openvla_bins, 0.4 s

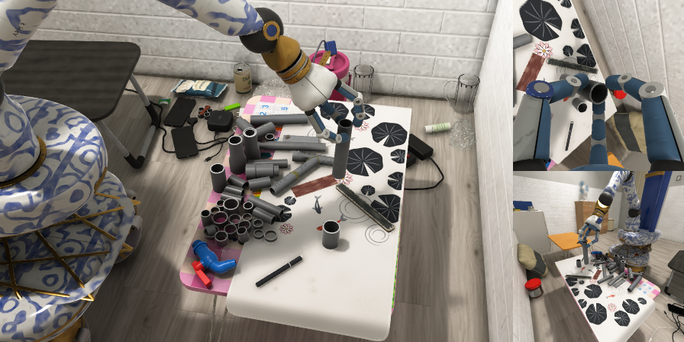R 168 -85 1085, 64 58 50, 31 40 -86, 26, tips 0 -23 147, 16 10 145, -19 11 147. Camera 1236, -6 -71 -70

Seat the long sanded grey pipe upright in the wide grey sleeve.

117 160 101 127 135 131 21 128 128 128 128 128 128 128 128 128
